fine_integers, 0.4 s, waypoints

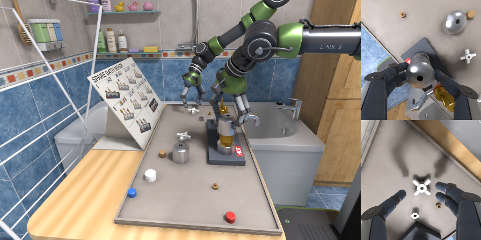R 654 -268 59, 0 1 -100, -74 -67 -1, 60, tips 0 -39 146, 12 38 146, -12 37 146. L 531 87 141, 0 1 -100, 74 -67 -1, 47, tips 0 32 145, 12 -32 146, -12 -32 146. Base. Camera 606 650 406, 11 -90 -43, -99 -11 -3
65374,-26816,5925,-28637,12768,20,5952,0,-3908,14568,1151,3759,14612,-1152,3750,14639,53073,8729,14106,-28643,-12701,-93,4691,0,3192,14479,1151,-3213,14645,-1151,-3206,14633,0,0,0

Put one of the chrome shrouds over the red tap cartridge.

65365,-26803,5943,-28638,12770,23,5955,0,-3901,14573,1151,3794,14615,-1151,3784,14642,53050,8727,10198,-28648,-12711,-106,3242,0,2144,14247,1152,-2414,14491,-1151,-2382,14477,-4,2,0
